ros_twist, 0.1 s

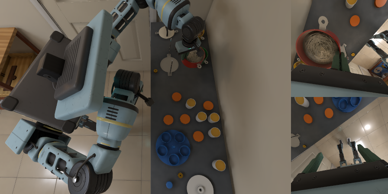R 361 57 294, 0 0 -100, 0 -100 0, 110. L 496 402 229, -1 1 -100, -77 -64 0, 4. Base. Camera 521 -117 943, -18 30 -94, 93 37 -6

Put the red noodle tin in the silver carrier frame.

right_twist: {linear: {x: 0.000, y: 0.000, z: 0.000}, angular: {x: 0.00, y: 0.00, z: 0.00}}
right_gripper: {position: 0.110}
left_twist: {linear: {x: -0.219, y: 0.087, z: 0.098}, angular: {x: -0.03, y: 0.03, z: -0.53}}
left_gripper: {position: 0.000}
cmd_vel: {linear: {x: 0.000, y: 0.000}, angular: {z: 0.00}}
